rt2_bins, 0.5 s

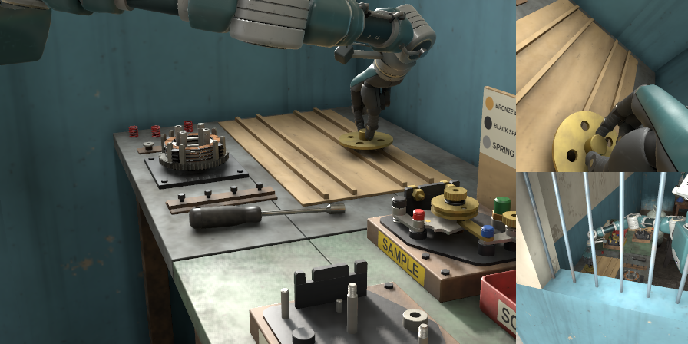R 618 -217 44, 2 6 -100, 25 97 7, 8, tips 16 30 124, 15 63 125, 7 44 65, -10 41 58, -21 40 52. Base. Camera -208 -1208 411, 49 81 -33, 85 -52 -3

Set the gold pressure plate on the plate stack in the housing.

0 55 157 159 128 128 128 255 128 128 128 128 128 128 128 129 127 129 129 127 128 128 128 128 128 128
